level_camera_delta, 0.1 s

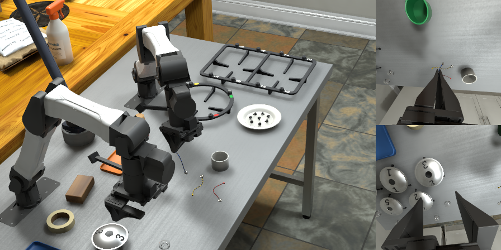R -228 1055 1124, -5 100 1, 48 1 87, 75. L -109 1062 1357, 7 98 -18, 68 9 73, 3. Camera 1912, -4 59 81, 100 7 0

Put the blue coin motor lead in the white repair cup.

L528483515499500498497
